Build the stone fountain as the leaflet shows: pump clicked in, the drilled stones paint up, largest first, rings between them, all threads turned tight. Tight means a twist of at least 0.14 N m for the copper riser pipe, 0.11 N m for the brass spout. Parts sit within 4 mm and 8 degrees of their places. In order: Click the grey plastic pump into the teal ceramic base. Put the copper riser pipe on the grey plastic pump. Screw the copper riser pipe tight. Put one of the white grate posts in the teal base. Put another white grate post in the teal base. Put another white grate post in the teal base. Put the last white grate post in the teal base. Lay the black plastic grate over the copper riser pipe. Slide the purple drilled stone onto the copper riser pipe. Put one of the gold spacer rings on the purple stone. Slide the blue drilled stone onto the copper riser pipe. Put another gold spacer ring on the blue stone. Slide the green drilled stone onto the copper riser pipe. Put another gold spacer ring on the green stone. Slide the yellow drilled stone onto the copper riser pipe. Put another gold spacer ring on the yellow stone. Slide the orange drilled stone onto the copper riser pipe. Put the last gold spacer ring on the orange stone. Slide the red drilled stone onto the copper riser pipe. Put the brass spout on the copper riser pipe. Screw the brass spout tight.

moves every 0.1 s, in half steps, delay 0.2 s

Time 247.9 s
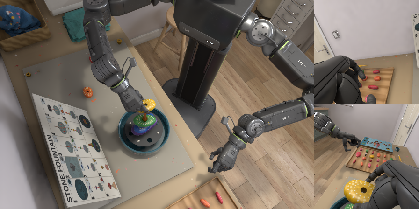C562 R503695352546587520539500408027t512513605i512568605m506538553r492536547l482535543e456665436 L563716305450585486530533590020t513484591i514438591m505463562r491466556l482467550e661678362

R500504502
R499510504
R499518504
R499524504
R500530502498496500500
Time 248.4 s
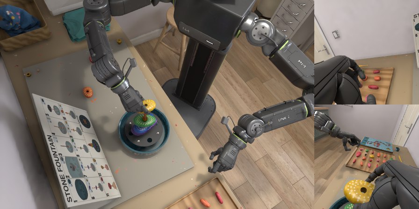C562 R503696352546587520539500408027t512513605i512568605m506538553r492536547l482535543e456666436 L563716305450585486530533590020t513484591i514438591m505463562r491466556l482467550e661678362

R500536502498490500500
R500550500498480500500
R500568500500470500500e525538469
R500580500500464500500e532542462
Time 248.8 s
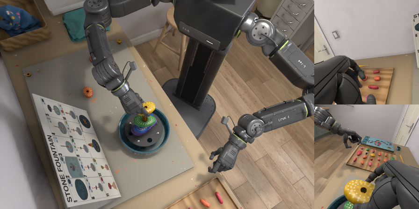C562 R503701351545587520542499409027t512513605i512568605m506538553r492536547l482535543e457670435 L563716305450585486530533590020t513484591i514438591m505463562r491466556l482467550e661678362

R502582500500462502500
R502570502500466502500
R502554502500472500500t502516497i502483497
Rt501506500i501494500
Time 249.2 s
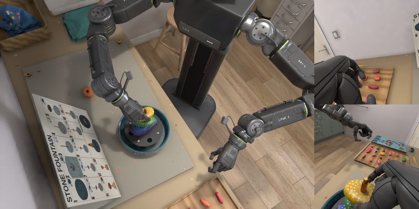C562 R503713351541587529558500419027t512513605i512568605m506538553r492536547l482535543e462676429 L563716305450585486530533590020t513484591i514438591m505463562r491466556l482467550e661678362

Rt500499500i500501500
R499504504t500499500i500501500
R499500504t500499500i500502500
Rt500498500i500502500
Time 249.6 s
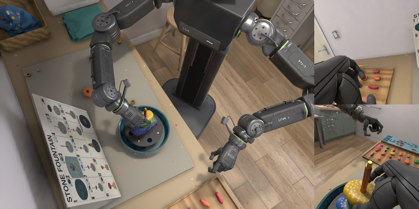C562 R503719351538586533566500425030t512511605i512570605m506538553r492536547l482535543e464679427 L563716305450585486530533590020t513484591i514438591m505463562r491466556l482467550e661678362

Rt500493500i500505500m500500501r500499501l500500501
Rt500492500i500507500m500499505r500498503l501498502
Ri500504500m500498506r500499505l500498504
Ri500501500m500500504r500500502l500499503
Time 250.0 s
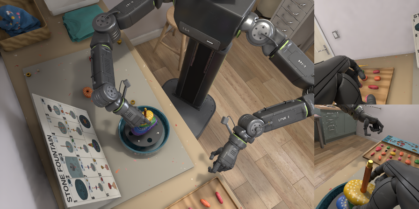C562 R503719351538587533566500425038t512505605i512575606m506537554r492535548l482534544e464679427 L563716305450585486530533590020t513484591i514438591m505463562r491466556l482467550e661678362

Rt500498500i500501500r500499501
Rt500495500i500506500m500501501r500499501l500500501
Rt500491499i500510499m500500503r500499502l500500501
Rt500489498i500510498m500499504l500500501
Rr500500502l500500501
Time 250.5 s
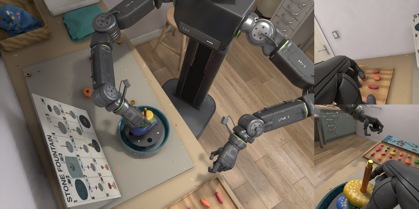C562 R503719351538587533566500425050t512498605i512583605m506537560r492533552l482533547e464679427 L563716305450585486530533590020t513484591i514438591m505463562r491466556l482467550e661678362

Rl500500501
Rt501498500r500501503l501500502
hold
hold
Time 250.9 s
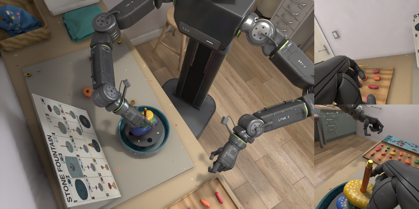C562 R503719351538587533566500425060t512490603i512589604m505536563r492533554l482533549e464679427 L563716305450585486530533590020t513484591i514438591m505463562r491466556l482467550e661678362

hold
R487484494500502500500
R472470486500506500500t499503501i500493502
R449456493500516500500t499508501i500487495
R428450512500530500500t500510498i500484490
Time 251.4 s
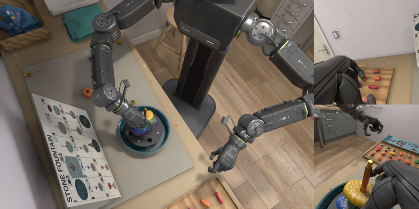C562 R502718351538586533566500425060t513489603i512589604m505536563r492534556l482533550e464678426 L563716305450585486530533590020t513484591i514438591m505463562r491466556l482467550e661678362

R401452544498546500500t500511492i500488486e430476593
R378456574496558497500t500511487i501491491e414478635
R365466594496564497500t500510489e417480658
R360476603498566498500t501511493i501496499e432482664
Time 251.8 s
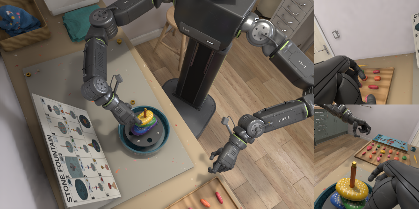C562 R491711352543587525551500414037t513503600i512569593m505536563r492534556l482533550e455674438 L563716305450585486530533590020t513484591i514438591m505463562r491466556l482467550e661678362

R364486606502568498500t500501501e451484663
R372496601504568499500t500503500i501492499m500500498r499500498l500500499e467482649
R395496584502556498500t500503499i500500501m500501500r499500500l500500501
R420494563502538498500t500506497i500497500m500500499r500500499l500500499
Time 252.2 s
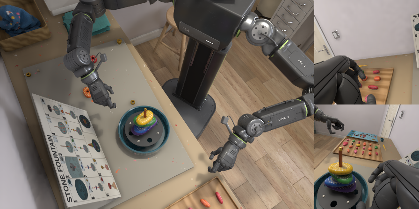C562 R469707367550587507517499401026t513511593i514564591m505536562r492534556l482533550e446671464 L563716305450585486530533590020t513484591i514438591m505463562r491466556l482467550e661678362

R450492537t500501499i499502501m500500501r500500501l500500501
Rt500500499i500498499
R491498507500504500500t501500500i500502500
hold
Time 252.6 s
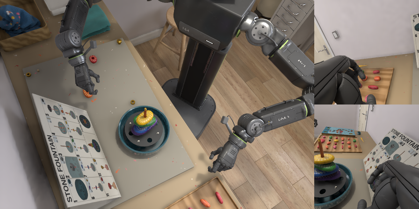C562 R456706377551586497495500400021t513515590i514561591m505536562r492534556l482533550e445670475 L563716306450585486530533590020t513484591i514438591m505463562r491466556l482467550e661678362

hold
hold
hold
R502506502e501506496 L502506502e498506498
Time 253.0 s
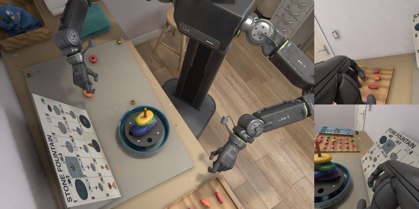C562 R456706377551586497494499400021t514516590i514563591m505536562r492534556l482533550e445670476 L563716305450585486530533590020t513484591i514438591m505463562r491466556l482467550e661678362

R502518502e501518496 L502520502e498520498
R502534502e501536496 L502536502e498536498
R500550502e501552496 L500552502e496552497
R500566502e501562496 L500564502e496562497
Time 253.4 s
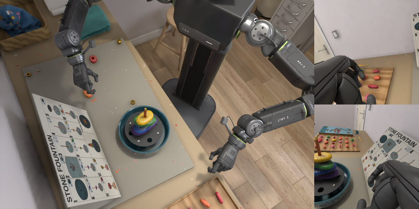C562 R456709377551586497494500400021t514516590i514563591m505536562r492534556l482533550e445672476 L563719306450586486530533590020t513484591i514438591m505463562r491466556l482467550e661681362

R500568502e501564496 L500568502e496566499
R502560502e501558496 L502560502e498560500
R502554502e501554496 L502554502e498556498
R502556502e501556496 L502556502e498558498
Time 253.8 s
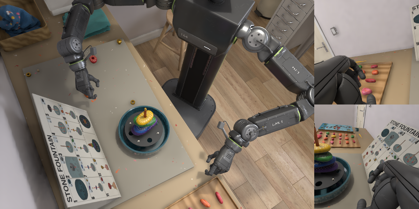C562 R455719377551586497494500400021t514516590i514563591m505536562r492534556l482533550e445682476 L563729305450586486530533590020t513484591i514438591m505463562r491466556l482467550e661690362

R502558502e501560496 L502558502e496562497
R500556500e501560496 L500556502e498562498
R500558500e501562496 L500558502e498562498
R502558502e501562496 L500558502e498562498
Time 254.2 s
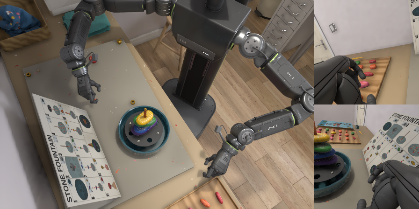C562 R456729377551586497494500400021t514516590i514563591m505536562r492534556l482533550e445691475 L563739305450586486530533590020t513484591i514438591m505463562r491466556l482467550e661699362

R502558502e501562496 L502558502e498562498
R502548502e501558496 L502548502e498560500
R500534502e501544496 L502534502e498546500
Re501526496 Le498528498
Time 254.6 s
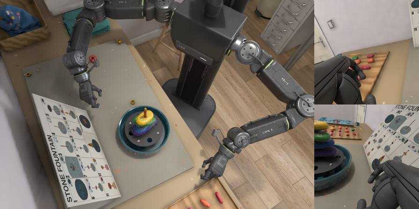C562 R456738377551586497494500400021t514516590i514563591m505536562r492534556l482533550e445700475 L563748305450585486530533590020t513484591i514438591m505463562r491466556l482467550e661709362

R502508502 L500508502
hold
hold
hold
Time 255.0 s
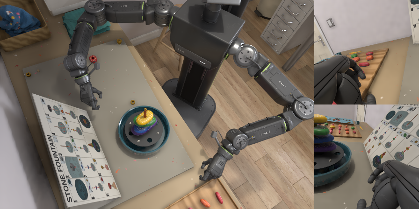C562 R456740377551586497494499400021t514516590i514563591m505536562r492534556l482533550e445704475 L562750306450585486530533590020t513484591i514438591m505463562r491466556l482467550e661712362

R484502514500504500500
R464504527502512502500
R434506549502528502500
R407508570500544500500
R387508583500558500500
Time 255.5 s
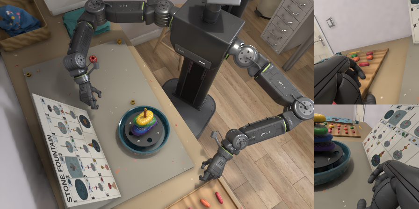C562 R451741380550586494488500401021t514516590i514563591m505536562r492534556l482533550e445704479 L562750305450585486530533590020t513484591i514438591m505463562r491466556l482467550e661712362

R374510589498564500500
R366510590498566500500
R362512587498566500500
R361514585500564500500
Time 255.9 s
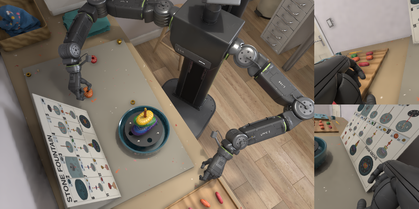C562 R434742391547586480461500408021t514516590i514563591m505536562r492534556l482533550e447703494 L562750306450585486530533590020t513484591i514438591m505463562r491466556l482467550e661712362

R359516581500564500500e510490540
R359518581500564500500
R359518579500564500500
R360520577500564502500
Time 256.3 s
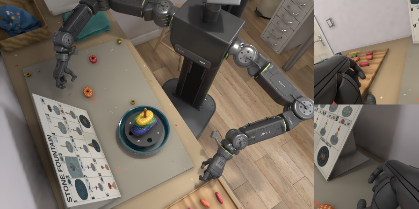C562 R412744404537586464431500427021t514516590i514563591m505536562r492534556l482533550e449702502 L562750306450585485530533590020t513484591i514438591m505463562r491466556l482467550e661712362

R360520577500566502500
R360518577500568502500
R362518577498568500500
R367516572498566500500
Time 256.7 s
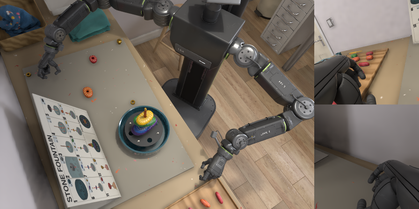C562 R389748416523585453410500455021t514516590i514563591m505536562r492534556l482533550e449702502 L562750306450586485530533590020t513484591i514438591m505463562r491466556l482467550e661712362

R378516561500562500500
R405520541500550502500
R436524521502536502500
R465520507502522502500
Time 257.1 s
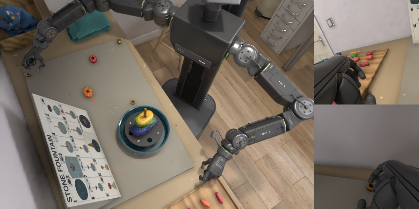C562 R365751427505585447400501492021t514516590i514563591m505536562r492534556l482533550e447704496 L562750306450586485530533590020t513484591i514438591m505463562r491466556l482467550e661712362

hold
hold
R500500498500502500500
hold
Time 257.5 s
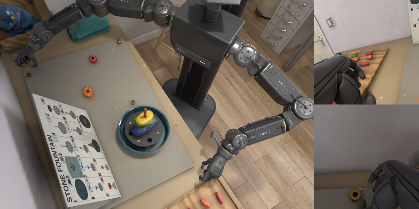C562 R361753428500585447400500501021t514516590i514563591m505536562r492534556l482533550e447705492 L562750306450586485530533590020t513484591i514438591m505463562r491466556l482467550e661712362

hold
R501508496e496496487
R501518490
R501528482498502502500
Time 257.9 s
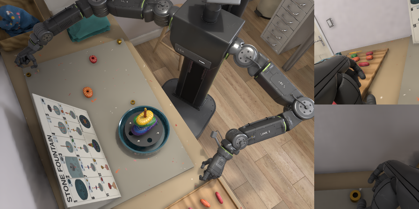C562 R360754428499585447400500502021t514516590i514563591m505536562r492534556l482533550e446705492 L562750306450586485530533590020t513484591i514438591m505463562r491466556l482467550e661712362

R501536478
R501536478
R501532480500498500500t500503500i500498500
R502520486500500500500t500505500i500495500
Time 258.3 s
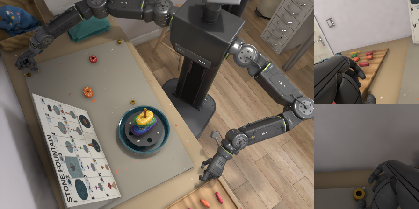C562 R360758425499585447400500502021t514516590i514563591m505536562r492534556l482533550e446706488 L562750306450586485530533590020t513484591i514438591m505463562r491466556l482467550e661712362

hold
Ri500495500
Rt500502500i500495500
Ri500495500
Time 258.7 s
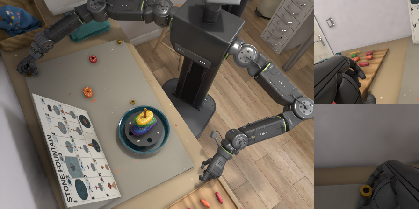C562 R360762423499585447400500502015t514520590i514559591m505536562r492534556l482533550e446708486 L562750306450586486530533590020t513484591i514438591m505463562r491466556l482467550e661712362

Rt501502500i501495500
Rt501503500i500499500
Rt500500499i500499499r500500499
Rt500503498i501497498m500500498r500500498l500500498
